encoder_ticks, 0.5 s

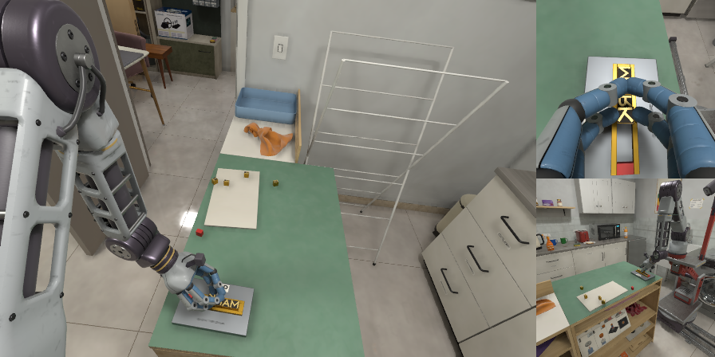R joints -10 44 136 -71 45 -99, 559 -111 69, -11 -70 -70, -99 4 12, 0, tips 18 -3 146, 18 7 146, -18 15 146, -18 -16 146. Torso joints 505. Base. Camera 298 -204 730, 74 0 -68, 9 -99 10
1930,2550,3595,1243,2564,917,0,18,-3,146,18,7,146,-18,15,146,-18,-16,146,505,0,0,2048

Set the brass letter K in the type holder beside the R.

1931,2563,3588,1239,2563,920,0,18,9,139,18,-11,136,-18,-4,137,-18,3,138,505,0,0,2048
